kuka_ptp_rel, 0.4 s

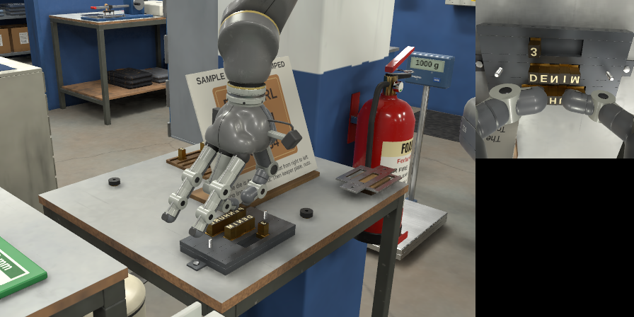R joints 13 29 13 124 -22 30 -51, 507 -13 71, 4 0 -100, 58 81 2, 13, tips 0 -19 158, 30 124 157, 0 17 160, -30 124 157. Torso joints 792. Base. Camera 418 760 446, 11 -93 -35, -99 -12 1

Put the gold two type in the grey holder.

PTP_REL {A1 -0.53, A2 9.35, A3 -0.27, A4 -18.12, A5 -2.37, A6 10.78, A7 -4.89}
GRIP(12.9)
